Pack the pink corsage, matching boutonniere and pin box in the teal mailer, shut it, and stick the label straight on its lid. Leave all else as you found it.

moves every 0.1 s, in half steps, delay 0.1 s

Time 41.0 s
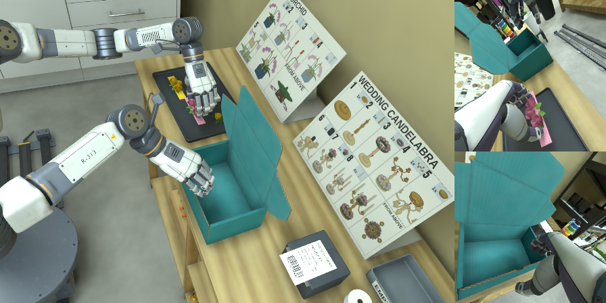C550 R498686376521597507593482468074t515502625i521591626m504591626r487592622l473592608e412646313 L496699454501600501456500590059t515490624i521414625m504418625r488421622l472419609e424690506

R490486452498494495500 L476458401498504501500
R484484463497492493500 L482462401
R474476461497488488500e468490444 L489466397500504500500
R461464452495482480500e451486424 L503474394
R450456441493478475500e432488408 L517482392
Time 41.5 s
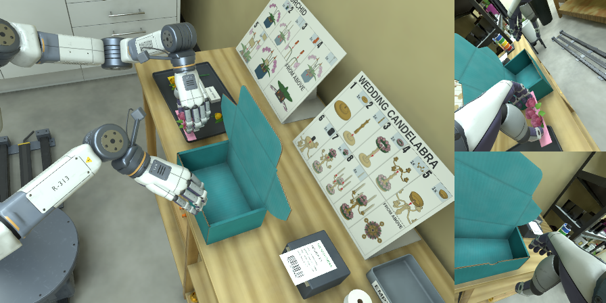C550 R493680364529596506594473477074t515502625i521591626m504591626r487592622l473592608e403644297 L492689428500600500459500591059t515490624i521414625m504418625r488421622l472419609e436689491

R444454433493476475500 L531494394
R444452433493474475500 L539500397
R445452435493474475500 L542504402
R444454433492474473500e400504422 L540504408
R446454434492474473500 L532504429
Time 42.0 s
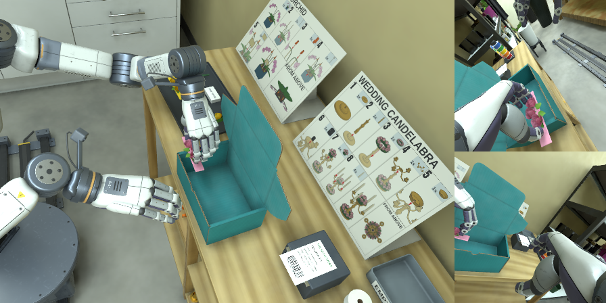C550 R481669349547588508588453497074t515502625i521591626m504591626r487592622l473592608e386644278 L499688404500600500460500591059t515490624i521414625m504418625r488421622l472419609e445687473

R447456436493476475500 L522504451
R456464450495480480500 L511502475
R468474464496486486500
R485486481497492493500
hold
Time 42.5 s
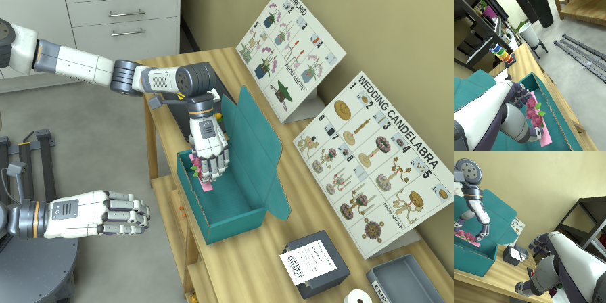C550 R469658335562577514575436516074t515502625i521591626m504591626r487592622l473592608e362646265 L504689392500600500460500591059t515490624i521414625m504418625r488421622l472419609e449684463

hold
hold
hold
hold
R500498500
R502498499
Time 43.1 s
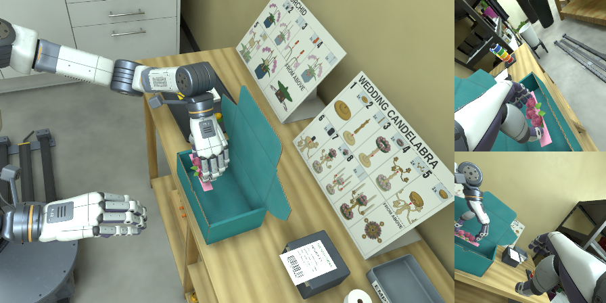C550 R468658334563577515574436518074t515502625i521591626m504591626r487592622l473592608e361646265 L504689392500600500459500591059t515490624i521414625m504418625r488421622l472419609e448684464

hold
hold
hold
L499516503
L498534505500502500500
L496554506t501489499m501503500
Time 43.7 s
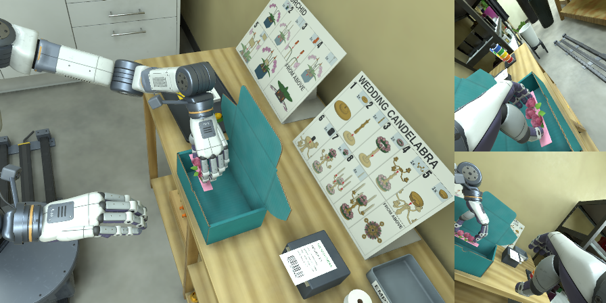C550 R469658334563577515575436518074t515502625i521591626m504591626r487592622l473592608e361646265 L504691393500600500460500591059t515490624i521414625m504418625r488421622l472419609e448686465

L498568505
L499578503
L500576500
L500562500
L500546500
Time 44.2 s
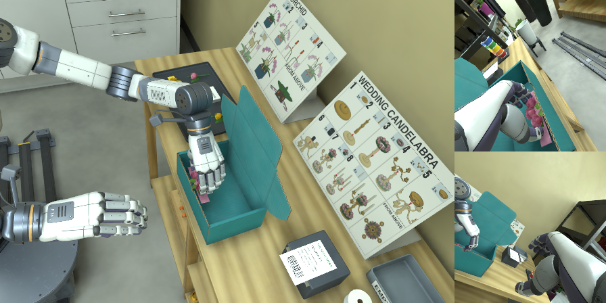C550 R469658334563577515575436518074t515502625i521591626m504591626r487592622l473592608e361646265 L504709393500600500460500592059t515490624i521414625m504418625r488421622l472419609e443695467

L500532500
L500526500t501492500i499506500m500502500
Lt500497500i500502500m500501500
L499504498t500501500i500499500m500499500r500499500l500499500
Lt500503500i500497500m500496500r500496500l500496500
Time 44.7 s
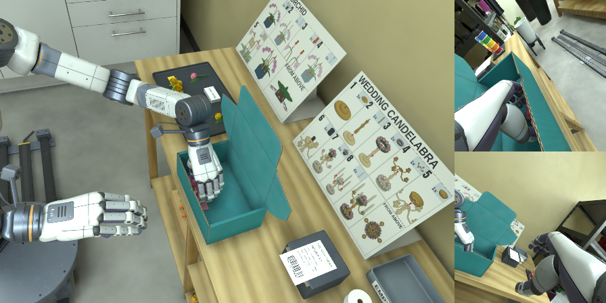C550 R469658334563577515575436518074t515502625i521591626m504591626r487592622l473592608e361646265 L504715393500600500460500592060t515491624i521413625m504418625r488421622l472419609e441697468

Lt500505500i500495500m500494500r500494500l500494500
Lt500508500i500492500m500490500r500487500l501490499
Lt500506500i500496500
Lt500503500i500499500
Li500502500m500499500l500497499
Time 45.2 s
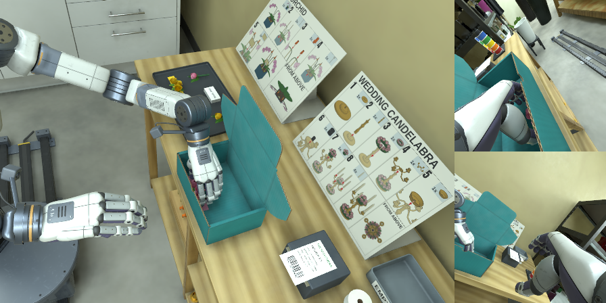C550 R469658334563577515575436518074t515502625i521591626m504591626r487592622l473592608e361646265 L504715393500600500460500592077t515499624i521406626m504408625r488409622l473408608e441697468

hold
hold
L500484500
L500466500
L500446500
L500434500
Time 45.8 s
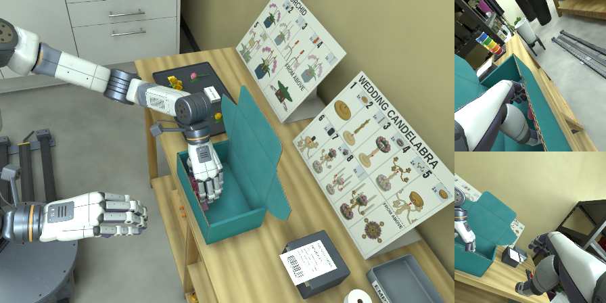C550 R469658334563577515575436518074t515502625i521591626m504591626r487592622l473592608e361646265 L504711393500600500460500592076t515499624i521407626m504408625r488408622l473406607e443695467

L501420502
L500414500
L500426500
L500448500
L500474500
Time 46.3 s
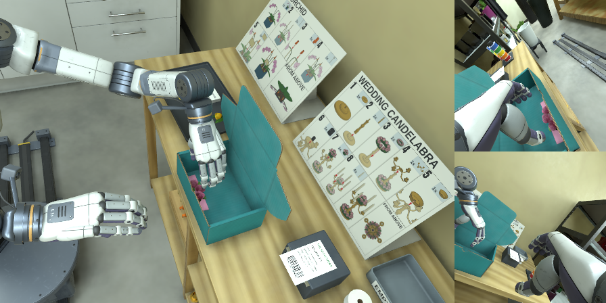C550 R468658334563577515575436518074t515502625i521591626m504591626r487592622l473592608e361646265 L504692393500600500460500592076t515499624i521408626m504408625r488408622l473406607e448686465

hold
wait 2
Lm500501500
Lt500503500i498496500m500513497r500507499l500502501
Lt500508500i496491500m500536482r500526492l502520503
Lt500511499i495489499m501543463r502550466l506547491
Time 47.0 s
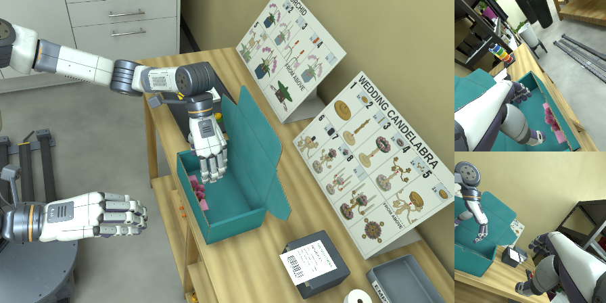C550 R469658334563577515575436518074t515502625i521591626m504591626r487592622l473592608e361646265 L504690393500600500460500592075t515500624i520405626m504415624r488411621l473407608e448685464

Lt500510499i496492498m502534454r502544450l507554465
Ll504533451
Lm501504484r501505478
Lm500501495l500499485
Lr500500498
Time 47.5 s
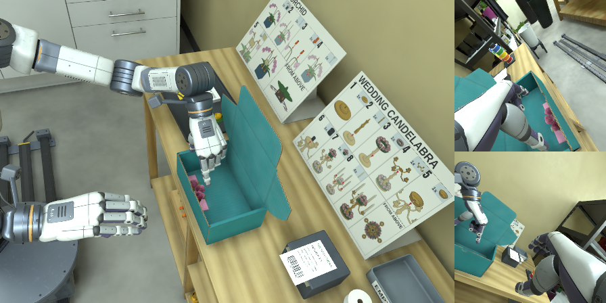C550 R469658334563577515575436518074t515502625i521591626m504591626r487592622l473592608e361646265 L504690393500600500460500592069t515512623i515398625m506456576r490460571l479462565e448685465

Lm500500499r500500498l500500498
Lr500500498l500499497
Lr500500498
Lr500500498
hold
Lr500499499
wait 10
L491500519t500494501i499503500
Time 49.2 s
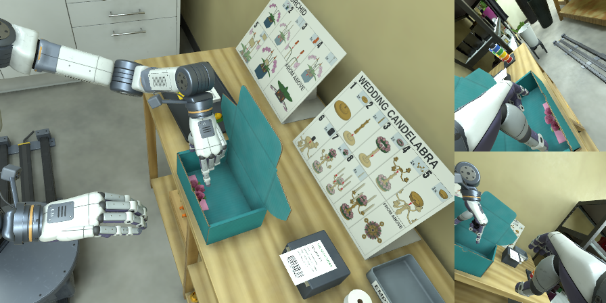C550 R469658334563577515575436518074t515502625i521591626m504591626r487592622l473592608e361646265 L504690393500600500460500592070t515512623i515398625m506457574r490460566l479461560e448685465

L483498540t500484501i499512501
L471496568t500484499i500511500
L462494587t500487495
L459496599t500489488i500506491
L459498604t501489484i501511482
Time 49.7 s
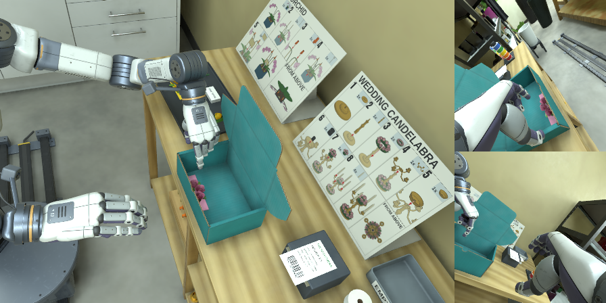C550 R469658334563577515575436518074t515502625i521591626m504591626r487592622l473592608e361646265 L498689406501600500460500592046t515495623i515410626m506457574r490460566l479461560e444688476

L464500606t501490487i501511483
L474504608t501488492i501509489
L485508609t501490497i501510497
L497514611t500495499i501510500
R500500500 L508518610501498502500i500505500
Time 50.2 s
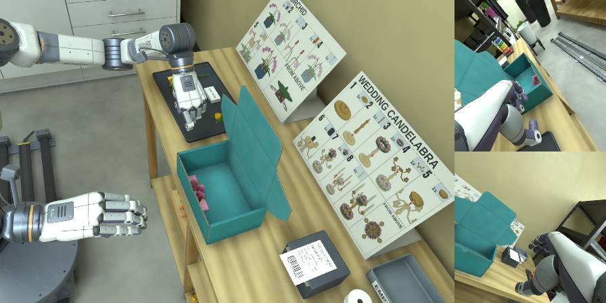C550 R469658334563577515574436518074t515502625i521591626m504591626r487592622l473592608e361646265 L490690436501600500460500592019t517477606i517428607m506457574r490460566l479461560e429689501

L516522609t500501500i500504500
L517522606i500502500
L518522608t500497500
L516522609t500496500
L517522606500498500500t500499500i500502499r500500499
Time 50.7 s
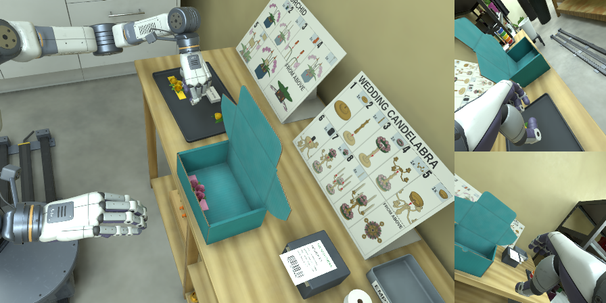C550 R468658334563577515575436518074t515502625i521591626m504591626r487592622l473592608e361646265 L494695465500600500459500591016t517475606i517433608m506457574r490460566l479461560e420685513

L518522608t501498500i500501500
L517522606i500502499
L516522609t501500500i500499500
L516522609t500499500
L517522606502498499500
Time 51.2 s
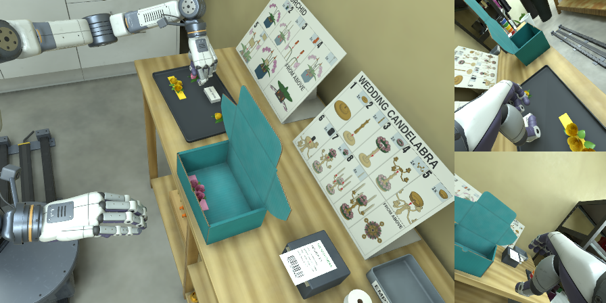C550 R468658334563577515575436518074t515502625i521591626m504591626r487592622l473592608e361646265 L498701493500600499459501591013t518473606i517434607m506457574r490460566l479461560e416681517

L517522606
L516524605
L515530592
L509538559
L505538526
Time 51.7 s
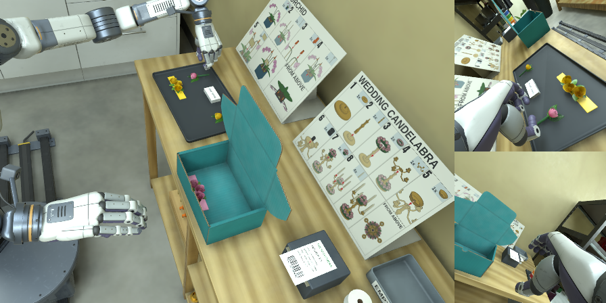C550 R468658334563577515575436518074t515502625i521591626m504591626r487592622l473592608e361646265 L502707517500600499458501591012t517472606i517433607m506457574r490460566l479461560e421677515

L501526508
hold
hold
hold
L501514493500494500500
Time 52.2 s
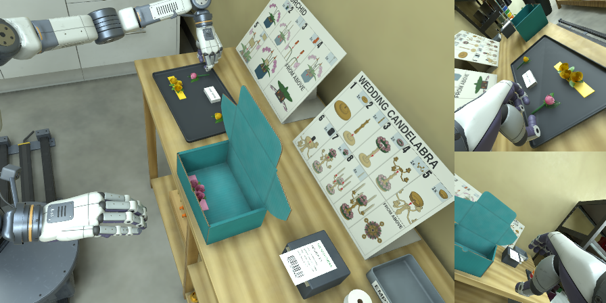C550 R468658334563577515575436518074t515502625i521591626m504591626r487592622l473592608e361646265 L502712521500600500458500591012t517472606i517433607m506457574r490460566l479461560e422677514

L501528487500490500500
L498534486500492500500
L499532492500496500500
L500530496
L501528497
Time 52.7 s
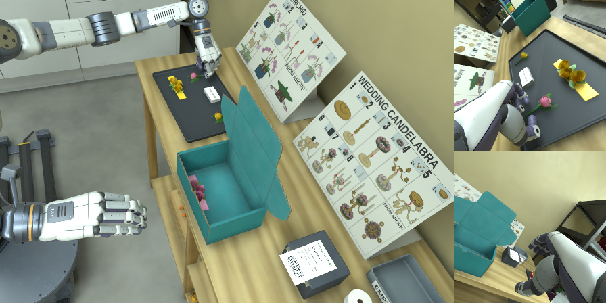C550 R468658334563577515575436518074t515502625i521591626m504591626r487592622l473592608e361646265 L502719518500600500453500588012t517472606i517433607m506457574r490460566l479461560e419681515

L500516500
hold
L500500500
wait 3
L500502500
hold
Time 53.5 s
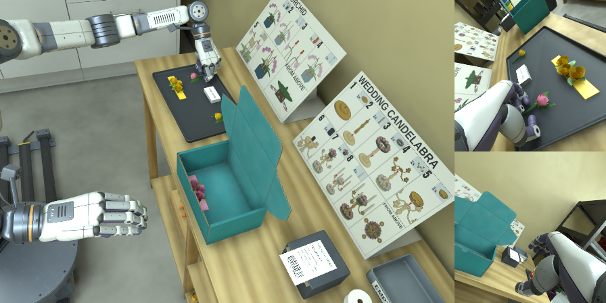C550 R469658334563577515575436518074t515502625i521591626m504591626r487592622l473592608e361646265 L502722518500600500453500588012t517472606i517433607m506457574r490460566l479461560e419682515

L500504500t500495500i500505500
hold
hold
Li500504501
Li500504500
